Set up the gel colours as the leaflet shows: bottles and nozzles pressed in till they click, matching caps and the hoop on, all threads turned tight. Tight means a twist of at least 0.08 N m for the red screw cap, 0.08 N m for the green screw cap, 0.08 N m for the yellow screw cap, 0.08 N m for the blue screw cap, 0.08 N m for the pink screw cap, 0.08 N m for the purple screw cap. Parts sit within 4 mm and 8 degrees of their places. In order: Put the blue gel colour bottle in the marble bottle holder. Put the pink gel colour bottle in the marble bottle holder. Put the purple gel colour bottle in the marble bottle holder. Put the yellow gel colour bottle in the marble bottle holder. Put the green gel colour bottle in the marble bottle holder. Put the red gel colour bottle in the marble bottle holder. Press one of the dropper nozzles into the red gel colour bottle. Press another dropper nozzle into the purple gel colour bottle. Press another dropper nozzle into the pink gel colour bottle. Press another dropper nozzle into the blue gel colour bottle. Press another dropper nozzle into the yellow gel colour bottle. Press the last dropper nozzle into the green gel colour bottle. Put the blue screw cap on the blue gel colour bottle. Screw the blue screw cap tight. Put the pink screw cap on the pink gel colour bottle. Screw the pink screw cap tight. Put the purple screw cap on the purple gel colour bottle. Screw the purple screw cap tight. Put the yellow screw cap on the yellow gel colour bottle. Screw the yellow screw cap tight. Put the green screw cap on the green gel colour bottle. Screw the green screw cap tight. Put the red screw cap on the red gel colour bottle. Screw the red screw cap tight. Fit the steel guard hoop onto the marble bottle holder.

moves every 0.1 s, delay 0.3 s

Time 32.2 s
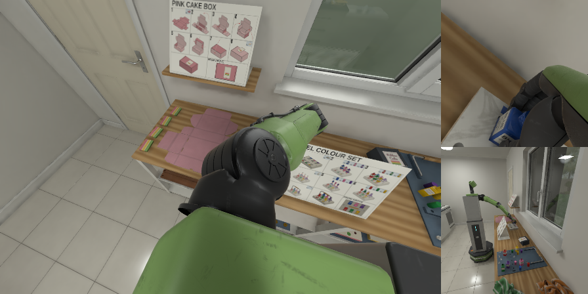C556 R590679395505600500528499596029t515526624i523570625m506570625r490544555e563577326 E428556

Rt501518495
Ri499490497
R500497499t501513497i500493499m499493498
Rt500504499i500498499m500498499
R500498499t500499500i500501500m500501500
Rt500498500i499502500m500502500
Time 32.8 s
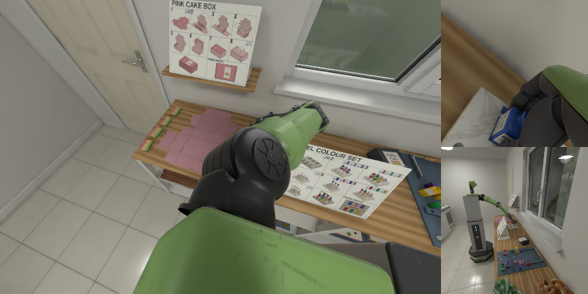C556 R590679395505600500528499596029t515526624i523570625m507570625r490544555e563577326 E428556

R499498500t500497500i500503500m500503500
R499493500499499501500t500496500i500504500m500504500
R500487500497499502500t500494500i500504500m500504500r500498504
R501484500495498505500i500502500m500502500r500499505
R501483501493497508500r500497507
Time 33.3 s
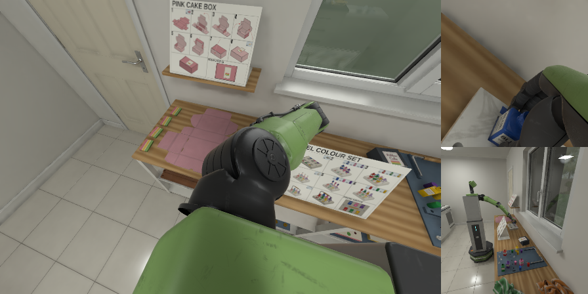C556 R590678396505600500528499596035t515523624i523574626m507574626r490544555e563576327 E428556

R501480501492495510500r500498506
R500478502492494511500t500496500i500503500m500503500r500499505
R496475502493492511500t500495500i500504500m500504500r500500503
R491473503493490510500
R484472503493486510500
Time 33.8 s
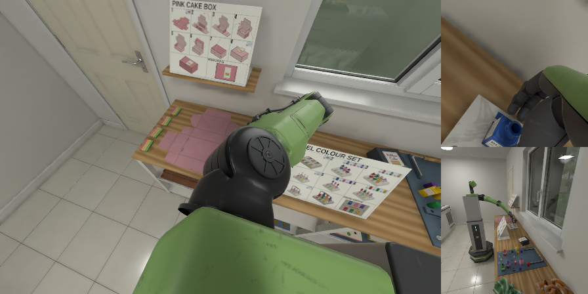C556 R590669396494599488522513597043t515518624i523576626m507576626r490540564e563571330 E428556

R478472502493484511500
R471472501494483512500
R467472501495484513500
R470474501496487511500
R476478502497492509500
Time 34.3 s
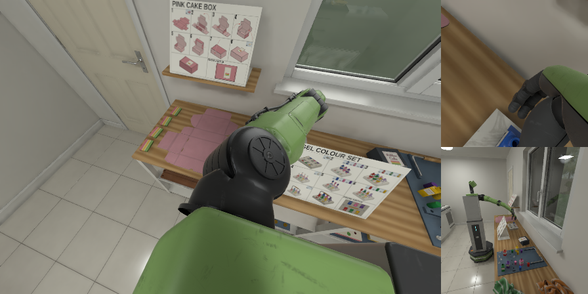C556 R582655397480594474496526596052t515513624i523580626m507580626r490541566e559570334 E428556

R486487502498496505500
R494495500
hold
hold
hold
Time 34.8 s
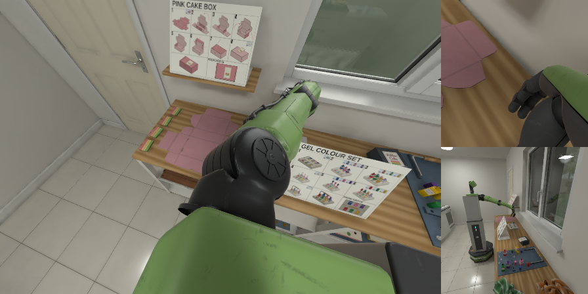C556 R570645398471589465476529593052t515513624i523580626m507580626r490541566e555570337 E428556

B499500500
B495500500
B491500500
B486500500
B482500500
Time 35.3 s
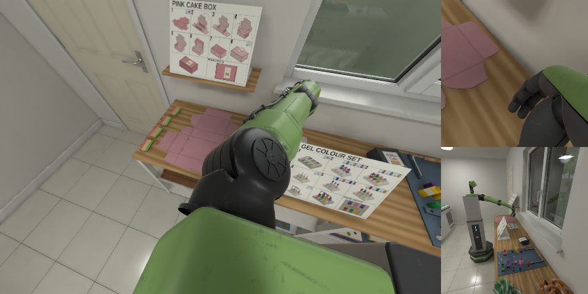C556 R570645398471589464476529593052t515513624i523580626m507580626r490541566e556570337 E428556

B478500500
B475500501
B471500501
B468500500
B464500500
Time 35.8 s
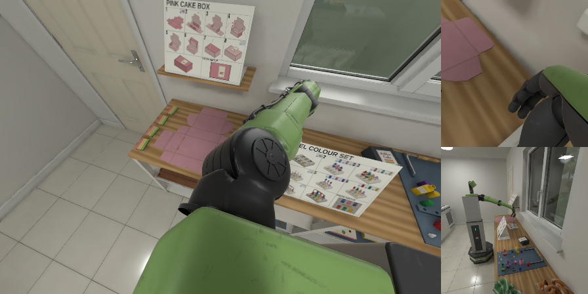C556 R570645398471589464476529593052t515513624i523580626m507580626r490541566e556570337 E428556

B460500500
B456500500
B453500500
B450500500
B447500501
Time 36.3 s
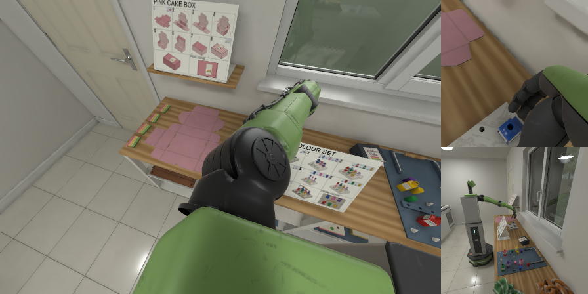C556 R570645398471589464476529593052t515513624i523580626m507580626r490541566e556570337 E428556

B444500501
B441500501
B438500500
B436500500
B433500500
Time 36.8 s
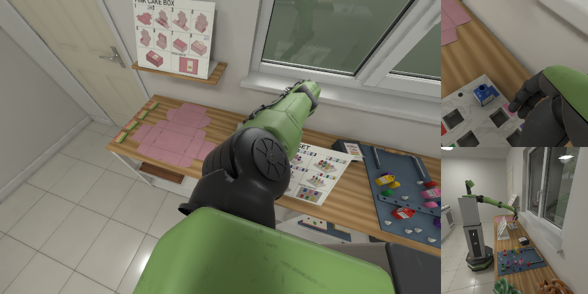C556 R570645398471589464476529593052t515513624i523580626m507580626r490541566e556570337 E428556

B431500500
B430500500
B428500501
B426500501
B424500501
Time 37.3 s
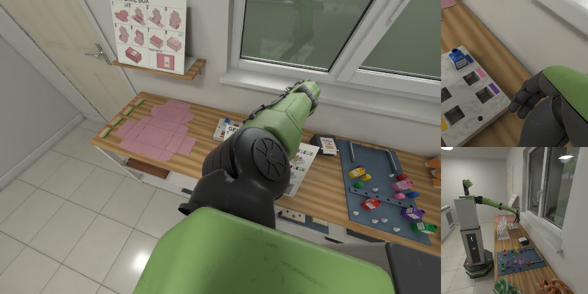C556 R570645398471589464476529593052t515513624i523580626m507580626r490541566e555570337 E428556

B423500500
B422500500
B422500500
B421500501
B420500501
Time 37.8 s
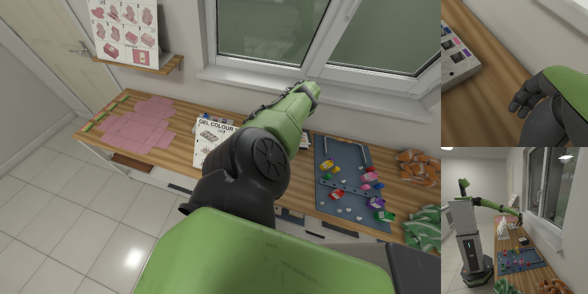C556 R570645398471589464476529593052t515513624i523580626m507580626r490541566e555570337 E428556

B420500501
B420500500
B419500500
B420500501
B420500501
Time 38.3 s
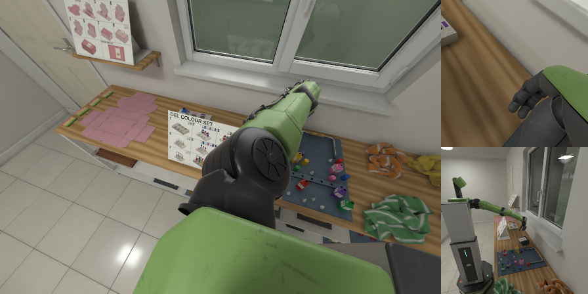C556 R570645398471589464476529593052t515513624i523580626m507580626r490541566e555570337 E428556

B421500501
B423500500
B424500500
B425500500
B426500501
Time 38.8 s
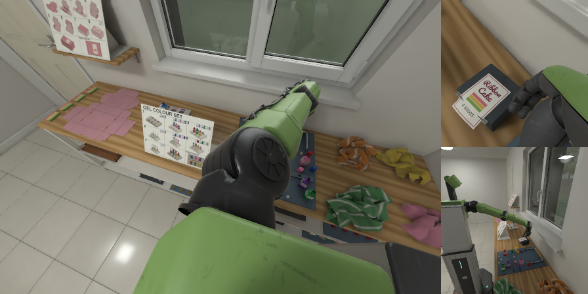C556 R570645398471589464476529593052t515513624i523580626m507580626r490541566e555570337 E428556

B428500501
B430500501
B433500500
B435500500
B437500500
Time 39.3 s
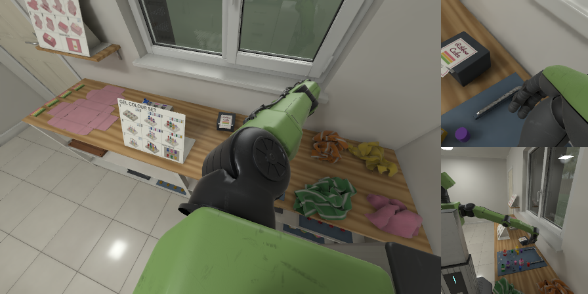C556 R570645398471589464476529593052t515513624i523580626m507580626r490541566e555570337 E428556

B439500501
B442500501
B445500500
B448500500
B451500500
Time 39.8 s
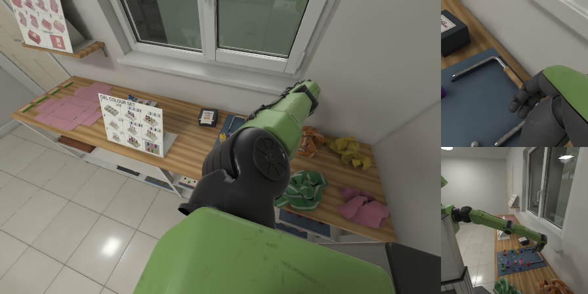C556 R570645398471589464476529593052t515513624i523580626m507580626r490541566e555570337 E428556

B455500500
B458500500
B461500501
B465500501
B469500500
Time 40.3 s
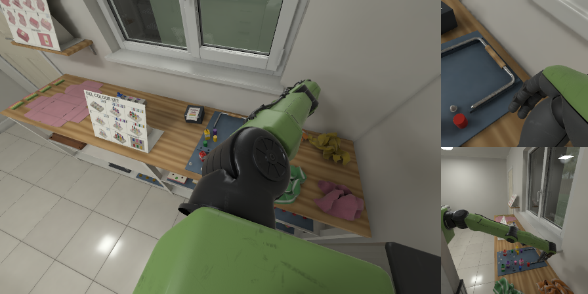C556 R570645398471589464476529593052t515513624i523580626m507580626r490541566e555570337 E428556

B472500500
B476500500
B480500500
B484500500
B488500500
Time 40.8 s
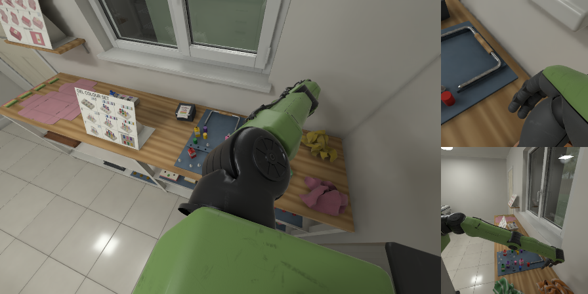C556 R570645398471589464476529593052t515513624i523580626m507580626r490541566e555570337 E428556

B492500500
hold
hold
hold
R486506505500499500500
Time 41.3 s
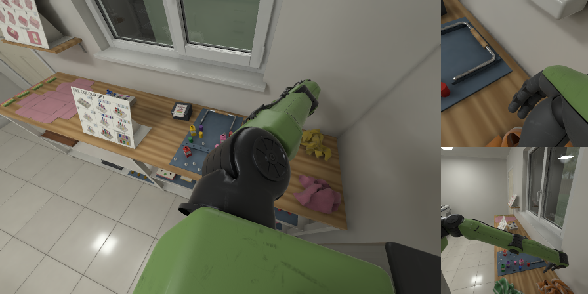C556 R570645398471589464476529593052t515513624i523580626m507580626r490541566e555570337 E428556

R471513509500497500500
R455518513501496500500
R446521514502497500500
R440521513502498500500
R438520510503499500500
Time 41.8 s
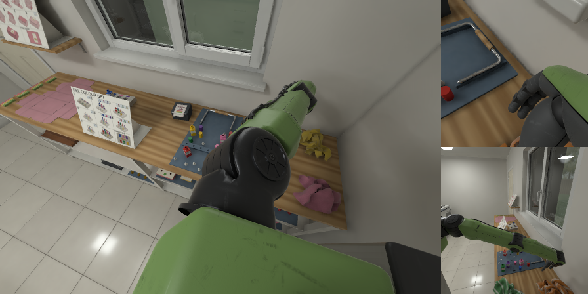C556 R560650401472589464473529592052t515513624i523580626m507580626r490541566e553568339 E428556

R437519507504500499500
R436517504505501499500
R436515501506502499500
R438513497507503499500
R443511493507505498500
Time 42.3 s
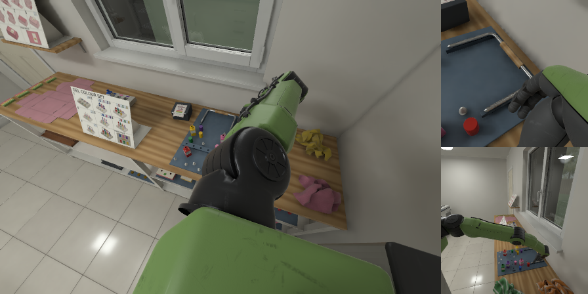C556 R528660406473591468472524593052t515513624i523580626m507580626r490541566e546563345 E428556

R449508489508506498500
R459505487508507498500
R467503485509509498500
R477502484509510497500
R485500482510511496500
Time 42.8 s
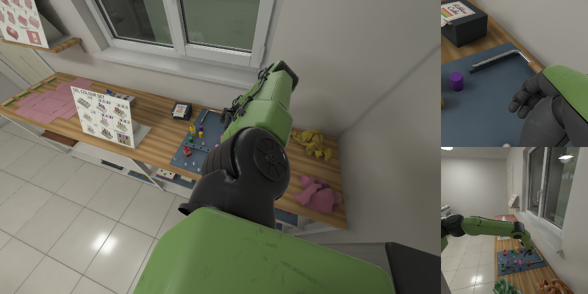C556 R500665403474595482481513597052t515513624i523580626m507580626r490541566e539559349 E428556

R496499481510511495500
R505498480510512495500
R513497481510512495500
R519496482509512494500
R520496486507509495500
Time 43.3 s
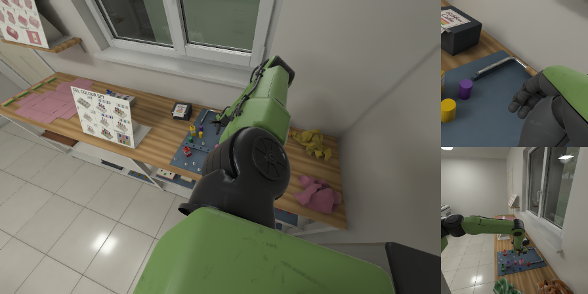C556 R494666395480598503501497600052t515513624i523580626m507580626r490541566e537557351 E428556

R517496490505507496500
R510498494503504498500
hold
R502501499500500499500
hold
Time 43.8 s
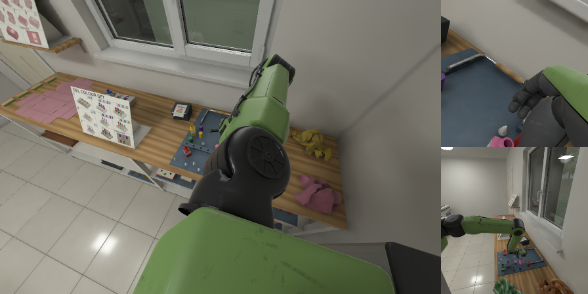C556 R502664389489598517515485598052t515513624i523580626m507580626r490541566e537556351 E428556

hold
R500504501497498501500
R500509501493497502500
R501514502490496504500
R502516503490495505500
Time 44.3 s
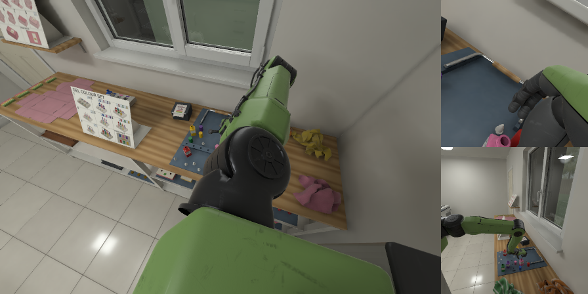C556 R502665389489598516514486598052t515513624i523580626m507580626r490541566e538557350 E428556

R502517502492495506500
R501518500495495505500
R500518499499497504500
R499516500501498502500t500504500i500496500m500496500
R499513500501499502500t500509499m500496499
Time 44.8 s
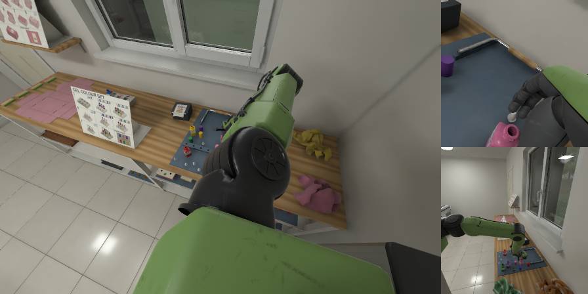C556 R503673389480598500506501600052t515513624i523580626m507580626r490541566e546564345 E428556

R499510500t500503500m500497500
Rt500509499i500496499m500495499r500500499
Rt500498500i501500500m500499500r500500501
Ri500501500
R499500500t500502500i500496500m500496500r500500501
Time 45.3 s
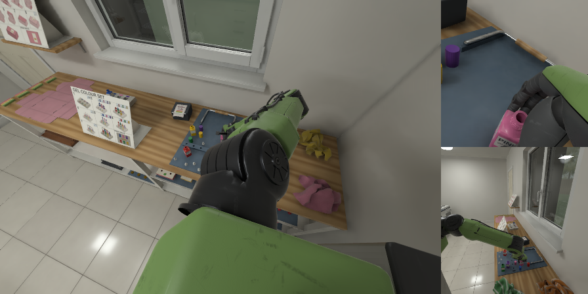C556 R503679389477597500504501600041t515520624i523576625m507576625r490541566e552575338 E428556

Rt500503500i500495500
R500500500t500504500i500495500m500495500
Rt500503500i500495500m500496500
Rt500503500i500496500m500496500
Rt500499500i500499500m499500500
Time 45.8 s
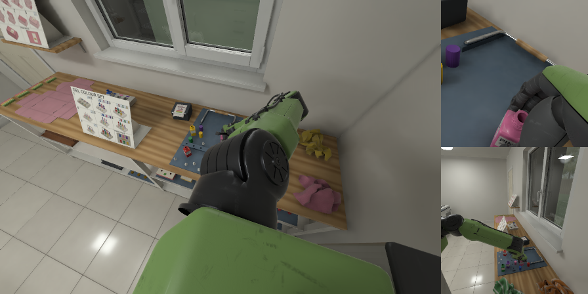C556 R503679389477597501504500600034t515522624i524571625m507571625r490541566e552575337 E428556

Rt501516496i499493498m499493497r500500498
Rt503532489i498486495m499486494r500500497
Rt504539484i498481494m500482492r500500497
Rt504536485i498482494m500483493r500500497
Rt504535486i498481494m499482493r500500497
Rt503533488i498482495m499483494r500500497
Rt503529490i498484496m499485495r500500497
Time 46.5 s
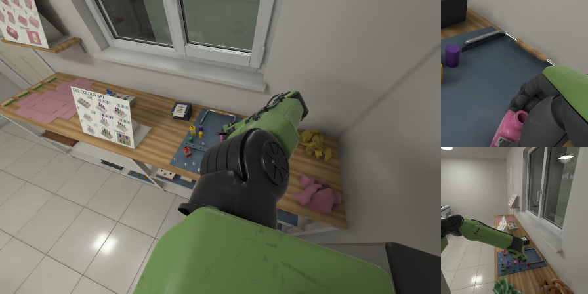C556 R503679389477597501504500600028t515526623i524568625m507568624r490541563e552575337 E428556

R500496500t502524492i498487497m499488496r500501497
R500489500500500499500t502520495i498490498m499490497
R499482505499500499500t501516496i499492498m499492497r500501497
R495477514498500500500t501514497i499492498m500493498r500501498
R494477526496500502500t501513497i499493498m500494498
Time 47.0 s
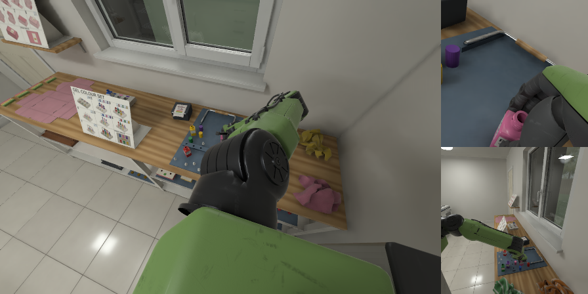C556 R503678389477597501505500600028t515525624i524568625m506568625r490541559e551572339 E428556

R497480538495499504500t501514497m500493498r500501499
R508482545494499505500t501517496i499492498m500492498
R524483544494501504500t502520495i499491498m500491497
R539484538494502503500t502520494
R550485531495503502500t502521494i499489497m499489496
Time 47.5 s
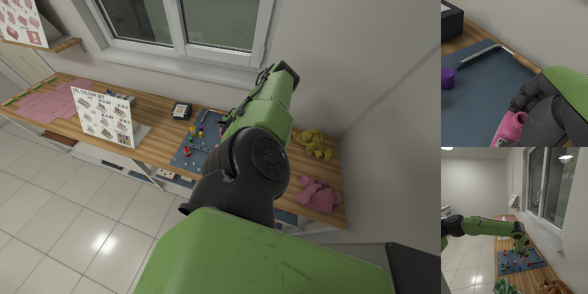C556 R502667401474596495504506600029t515524624i523568625m506568625r490543556e539557350 E428556

R554485524496504501500
R556483519497504500500t501519495
R549483514498504500500
R539483511498504500500
R524487507499503500500i499490498m500490497
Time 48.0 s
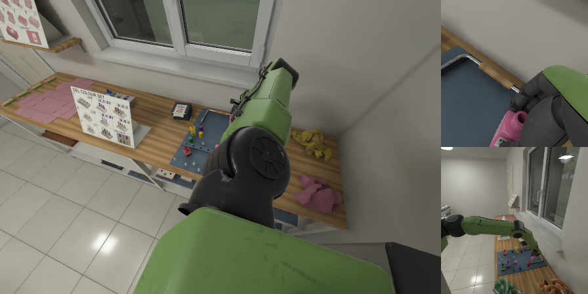C556 R524659417469594487508516598028t515525624i524568625m506568625r490543556e541559348 E428556

R511493503
hold
Rt501518495
Rt501517496i499491498m500491497
Rt501516496m500492497
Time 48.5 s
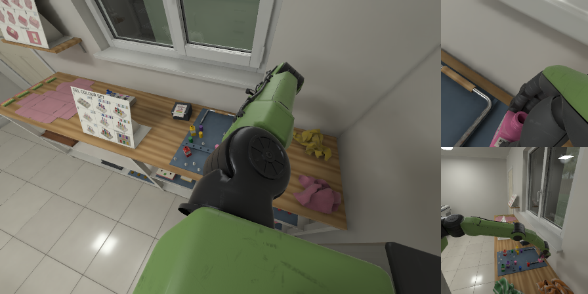C556 R538653421468594486512519597029t515524624i524568626m506568625r490543556e544560347 E428556

Ri499492498 B504500500
Rt501515497 B509500500
B514500500
B518500500
B524500500
Rt501515496i499493498m500493498 B528500500
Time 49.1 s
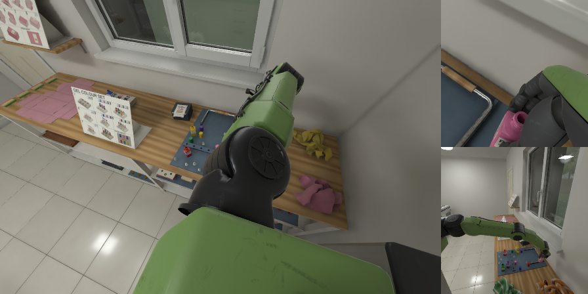C556 R538653422469594486512519597029t515524624i524568626m507568625r490543556e542560348 E428556

Rt501514497 B533500499
Ri499494498m500494498 B537500499
Rm499493498 B541500499
B545500500
Rt502516496i499492498m499492497 B549500499
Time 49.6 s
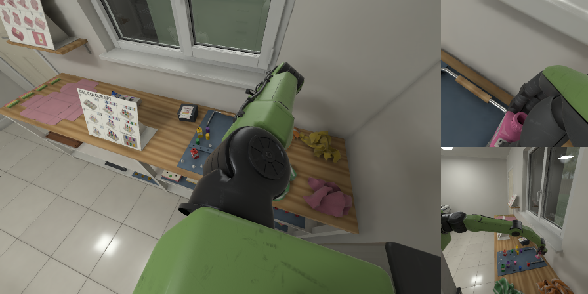C556 R538653422469594486512519597029t515524624i524568625m507568625r490543556e541560348 E428556

Rt502517495 B554500499
Rt502518495 B557500499
Ri499491498m500491497 B560500500
Rt501520495i499490498m500490497 B562500499
Rt501521494i499489497 B566500499
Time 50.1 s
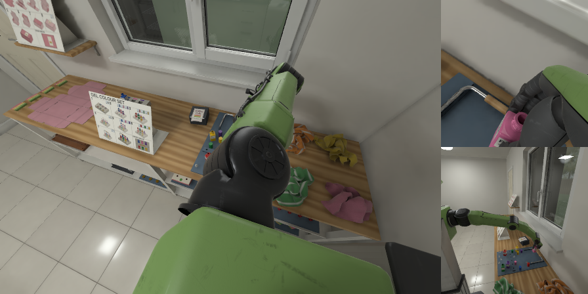C556 R538653422469594486512519597029t515524624i523568625m506568625r490543556e540560348 E428556

B569500499
Rt502520495i499490498 B571500499
Rt502519495i499491498 B573500499
Rm500491497 B575500499
Rt501518496 B576500499
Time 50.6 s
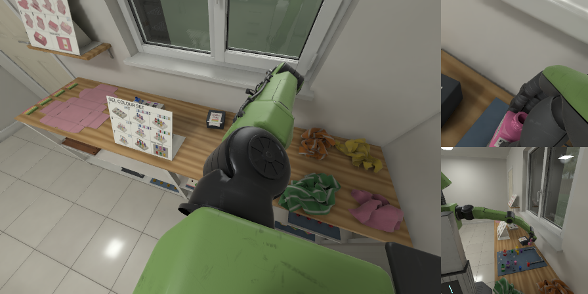C556 R538653422469594486512519597028t515524624i524568625m506568626r490543556e540560348 E428556

Rt501517496i499492498m500492497 B577500499
Rt501516496 B578500499
Rt501515496 B579500499
Ri499493498m499493497 B579500499
Rt501514497 B579500499
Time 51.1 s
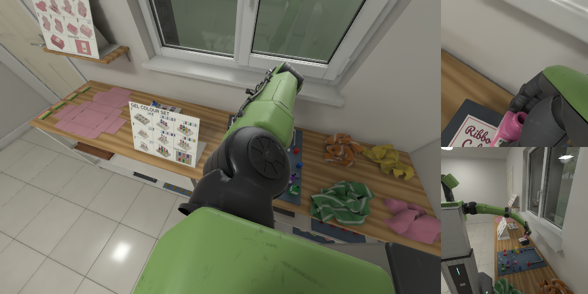C556 R538653421469594486512519597029t515524624i524568626m507568626r490543556e540560348 E428556

Rt502515496 B579500499
Rt502518495i499492498m500491497 B579500499
Rt502520495i499491498 B578500499
Rt502521495i499490498m500490497 B576500499
Rt502521494 B575500499
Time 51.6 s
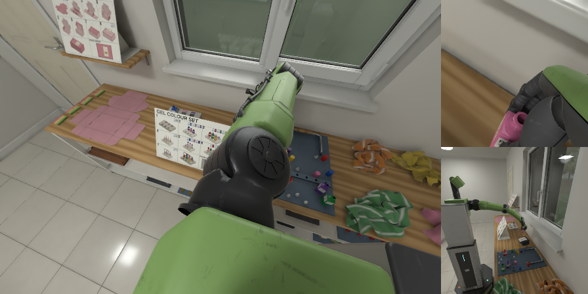C556 R538653421469594486512519597029t515524624i523568625m506568625r490543556e540560348 E428556

Rt501520494 B574500499
Rt501518495 B571500499
Rt501516496i499491498m499491497 B568500499
Rt501515496i499492498m499492497 B566500499
Rt501514497 B564500499
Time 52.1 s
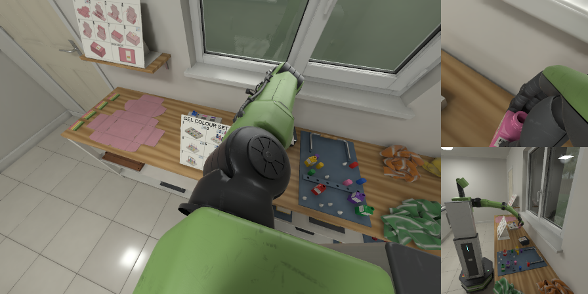C556 R538653421469594486512519597029t515525624i524568626m507568625r490543556e540560348 E428556

Ri499493498 B561500499
Rm500493498 B557500499
B553500499
Rt501516496i499492498m500493498 B549500499
B545500500
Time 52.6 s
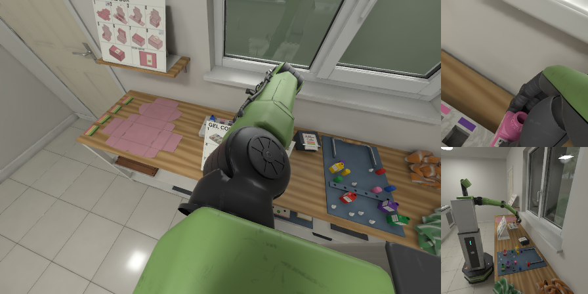C556 R538653421469594486512519597029t515524624i523568626m506568625r490543556e541560348 E428556

B542500500
B538500500
B533500499
B529500500
B524500500
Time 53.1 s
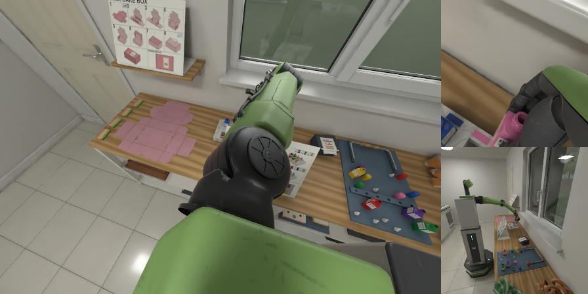C556 R538653421469594486512519597029t515524624i523568625m506568625r490543556e542560348 E428556

B519500500
B514500500
B510500500
hold
hold
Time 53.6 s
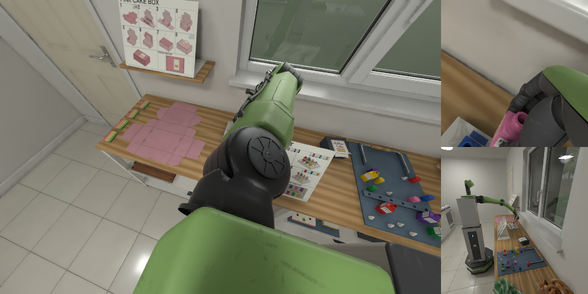C556 R538653421469594486512519597029t515524624i523568625m506568625r490543556e543560347 E428556

hold
hold
hold
hold
R507509492500501499500
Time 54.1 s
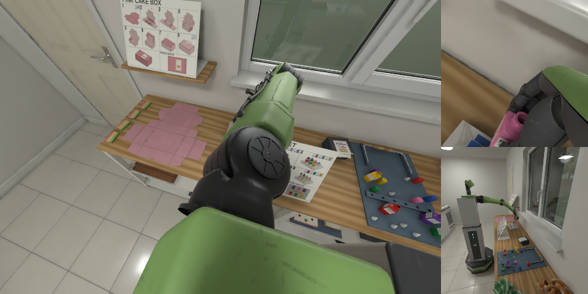C556 R538653421469594486512519597029t515524624i523568625m506568625r490543556e543560347 E428556

R514519483500503498500
R514528476501505497500t501517496m500492497
R507530476503506496500
R501524483506506495500
R498515492508506494500
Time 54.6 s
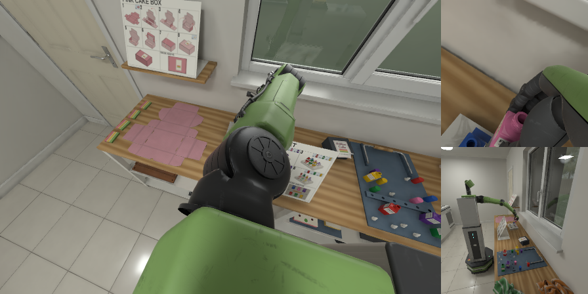C556 R542659417470594486515519597029t515524624i523568625m506568625r490543556e547561345 E428556

R498509497508505494500
R499505497507504494500
R500502498505502496500
R500500499502501498500
hold
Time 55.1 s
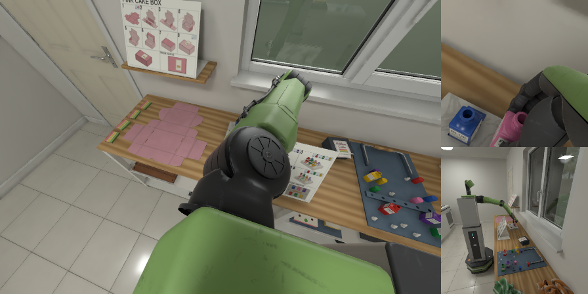C556 R542669412478598500526506596029t515524624i523568625m507568625r490543556e550563343 E428556

hold
R500502500501500501500
R501505499
R501507499502500501500
R500507499502500501500t502521494i499490497m499490496
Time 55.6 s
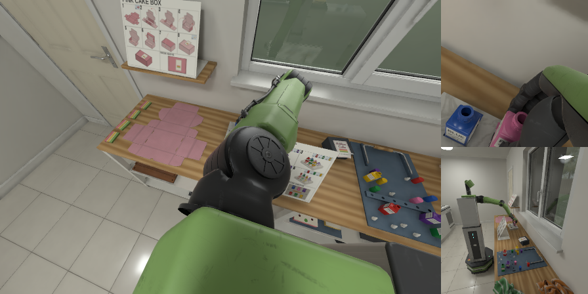C556 R542669411481598503528502596029t515524624i523568625m507568625r490543556e550563343 E428556

R500508499502500501500t504534487i498483495m499483493r500500501
R501509499502500501500t506544479i498478492m499478490
R501510499502500501500t506544479
R500511499502500501500t506544479i497477492m498477490
R500512499502500501500t505544479r500500499
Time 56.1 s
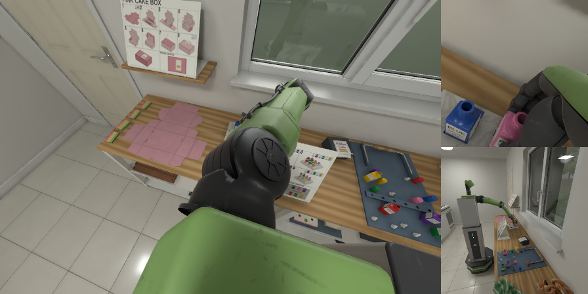C556 R543673411479598506528500596028t515525624i523568625m507568625r490543556e553570339 E428556

R500513499
R500512499502500500500
R501510499
R502513498501500500500
R501514499
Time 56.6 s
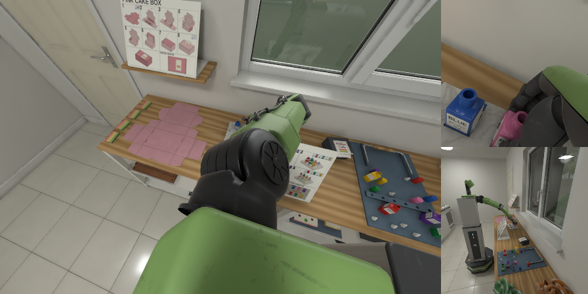C556 R543678411478597510528497596027t516526624i523568625m505567625r490543556e553579335 E428556

hold
Rt503534487i498481494m500483493
R501509499t501512497i500493498m500494498
R501505499498500500500t500499500i500501500m500501500
R500501500
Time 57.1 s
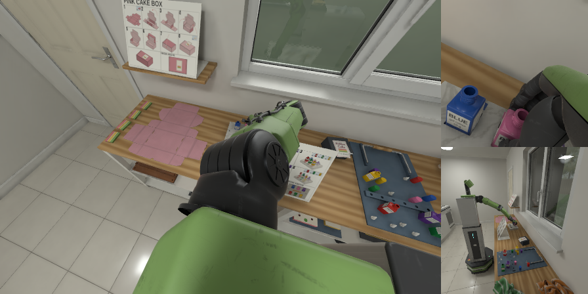C555 R543679413478597511527495596027t516526624i523569626m505568625r490543556e553581336 E428556

R500497500t498503500i500499500m501500500r500497510
R499494499t499512498i500495499m501496499r500497509
R500494499500500500500t501523494i500491497m501491497r500499505
R499495500500500500500t503532490i499485496m500486495r500501498
Rt503528491r500500497
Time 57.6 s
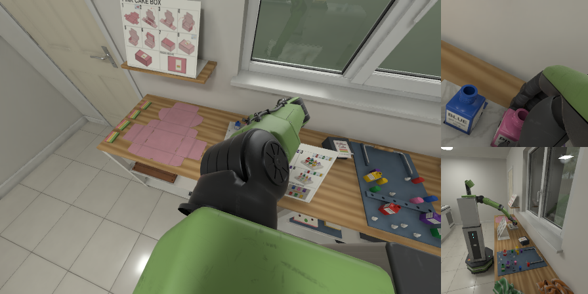C556 R543678411478597509527497596031t516523624i523570626m506569625r490541561e553577335 E428556

Rt502526491i498486496m499487495r500500497
Rt502523493i498489497m499489496r500501497
Rt502516495i499492498m499492497r500500498
R500497500t501506499i500497499m500497499r500500501
R500498500t500499500i501501500m501501500
